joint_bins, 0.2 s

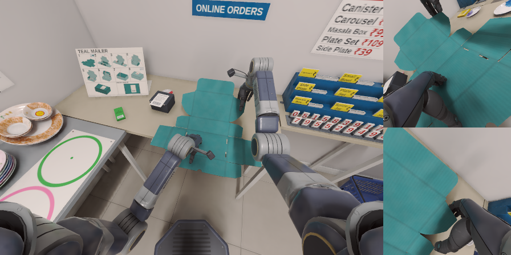R joints 7 65 -5 46 2 -90 9, 667 -255 987, -27 7 -96, 94 -22 -28, 79, tips 15 0 124, 21 93 126, 4 94 125, -12 93 122, -27 93 108. L joints -18 16 -17 97 -4 -76 13, 459 -19 865, 1 1 -100, -92 38 -1, 96, tips 15 12 123, 21 -106 124, 4 -103 124, -13 -107 122, -28 -104 102. Torso joints 613. Base. Head 0 50. Camera 105 0 1470, 64 0 -77, 0 -100 0

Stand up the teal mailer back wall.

128 128 128 128 128 128 128 206 128 128 128 128 128 128 128 128 128 128 128 128 128 128 128 128 128 128 128 128 128 128 255 128 128 128 128 128 128 128 127 128 128 128 128 128 128 128 128 128 128 128 128 128
